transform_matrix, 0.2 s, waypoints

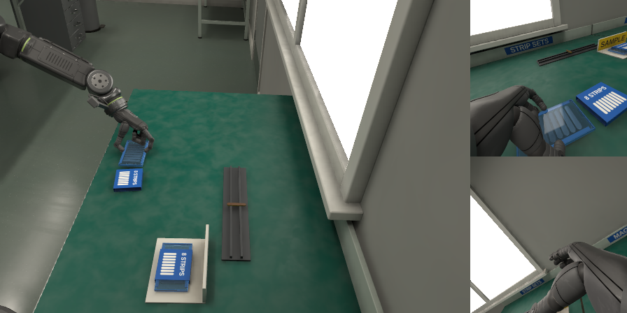R 486 -30 322, -15 98 -10, 98 16 8, 81, tips 13 -10 103, 18 89 104, 3 90 105, -11 90 102, -24 88 86. L 241 539 15, 20 -44 -87, -90 -43 1, 35, tips 14 -7 95, 13 -71 95, 5 -38 52, -8 -36 47, -18 -35 43. Base. Camera 803 -89 630, -31 73 -61, 90 42 5
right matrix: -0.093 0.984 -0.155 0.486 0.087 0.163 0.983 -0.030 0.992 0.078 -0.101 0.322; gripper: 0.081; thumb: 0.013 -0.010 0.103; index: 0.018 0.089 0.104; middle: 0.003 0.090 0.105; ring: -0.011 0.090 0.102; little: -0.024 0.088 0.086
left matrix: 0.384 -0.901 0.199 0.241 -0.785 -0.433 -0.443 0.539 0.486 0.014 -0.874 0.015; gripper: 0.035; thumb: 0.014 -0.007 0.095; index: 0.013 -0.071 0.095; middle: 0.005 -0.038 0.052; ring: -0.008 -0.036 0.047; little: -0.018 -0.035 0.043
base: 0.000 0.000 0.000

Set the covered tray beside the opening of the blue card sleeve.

right matrix: -0.094 0.983 -0.154 0.486 0.086 0.163 0.983 -0.030 0.992 0.079 -0.100 0.322
left matrix: 0.383 -0.902 0.201 0.242 -0.781 -0.432 -0.451 0.537 0.494 0.016 -0.870 0.014; gripper: 0.020; thumb: 0.014 -0.014 0.095; index: 0.013 -0.064 0.094; middle: 0.005 -0.038 0.053; ring: -0.009 -0.036 0.048
